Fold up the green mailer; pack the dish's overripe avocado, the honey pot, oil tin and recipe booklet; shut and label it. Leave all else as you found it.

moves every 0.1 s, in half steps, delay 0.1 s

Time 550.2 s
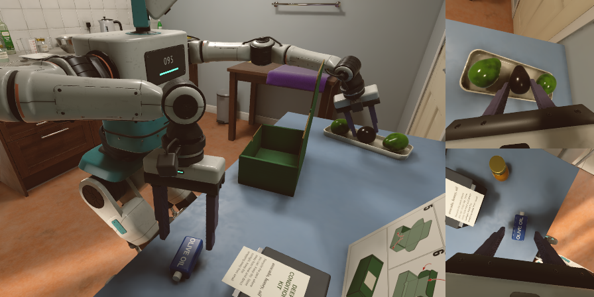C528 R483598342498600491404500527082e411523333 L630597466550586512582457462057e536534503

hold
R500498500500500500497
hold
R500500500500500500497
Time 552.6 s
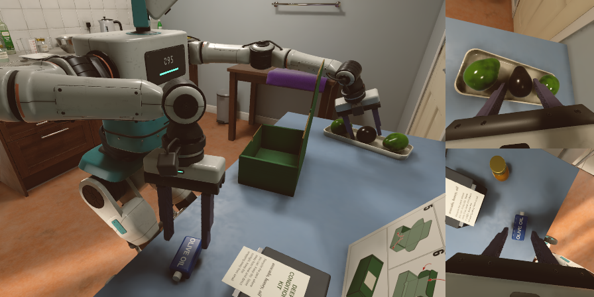C528 R483597342498600491404500526064e411523333 L631601467550586512582458462074e536537500

L501500498500500500497
L500500500500500500496
hold
hold
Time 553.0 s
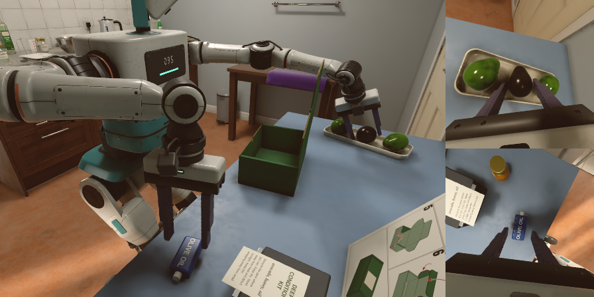C528 R483597342498600491404500526064e411523333 L631601467550586512582458462074e536537500

hold
L500500500500500500497
hold
L500500500502500501497
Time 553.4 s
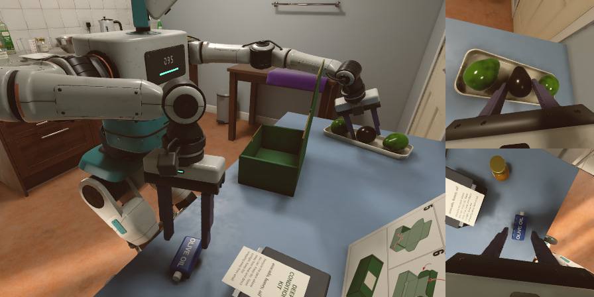C528 R483597342498600491404500526064e411523333 L631601467550586512582457462067e536537501

hold
hold
L500500500500500500497
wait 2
L496476499
